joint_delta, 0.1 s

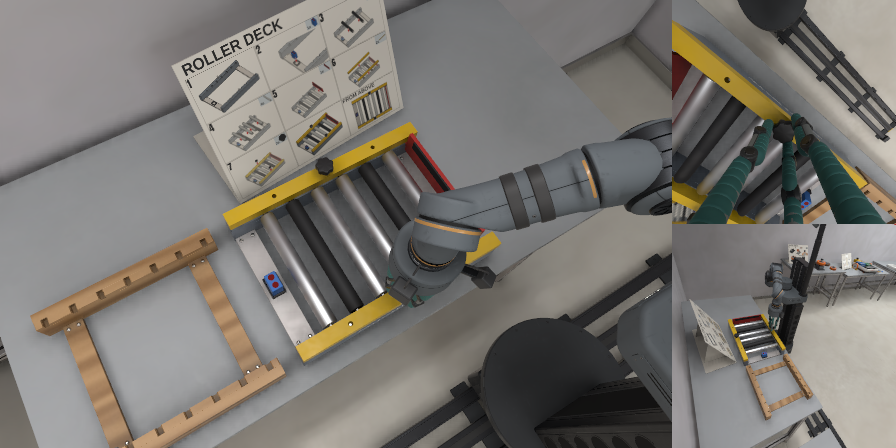R joints 0 -71 49 66 -22 77 -36, 370 440 943, 0 0 -100, -100 8 0, 34. Torso joints 767. Base. Camera 240 696 1783, 32 -23 -92, -49 -87 5

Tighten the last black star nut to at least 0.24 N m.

R512486502495499499778466 B500500500
